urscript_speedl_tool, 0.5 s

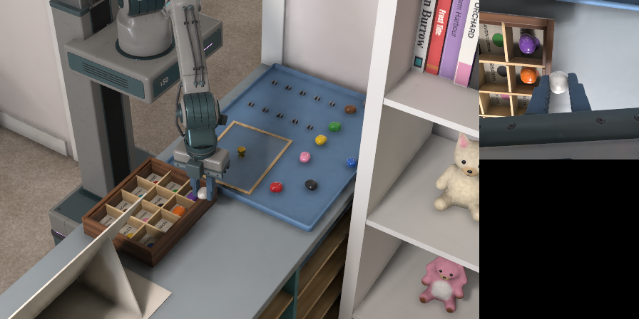R -81 1199 1282, 1 100 0, 93 -1 -37, 23. Base. Camera 1291, 0 65 76, 100 0 0

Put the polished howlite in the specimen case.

speedl(in_tool([-0.124, -0.111, 0.023, 0.01, 0.00, 0.30]), a=5)
rq_move(210)
set_base([0.000, 0.000, 0.000])
